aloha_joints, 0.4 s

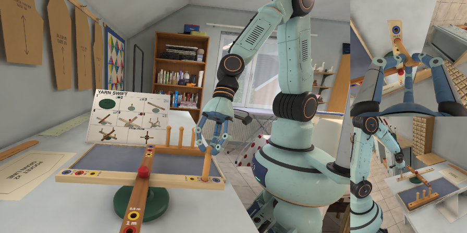R joints -30 7 129 39 21 -73, 346 280 1028, 18 42 -89, 34 82 46, 17, tips 0 -16 146, 14 8 146, -15 9 146. Torso joints 295. Base. Camera 422 728 1212, 6 -97 -22, -99 -8 8
[-0.522, 0.123, 2.250, 0.688, 0.358, -1.278, 0.12, 0.000, -0.016, 0.146, 0.014, 0.008, 0.146, -0.015, 0.009, 0.146, 0.295, 0.000, 0.000, 0.000]

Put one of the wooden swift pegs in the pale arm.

[-0.522, 0.124, 2.250, 0.687, 0.358, -1.277, 0.17, 0.000, -0.020, 0.146, 0.018, 0.011, 0.147, -0.018, 0.011, 0.146, 0.295, 0.000, 0.000, 0.000]
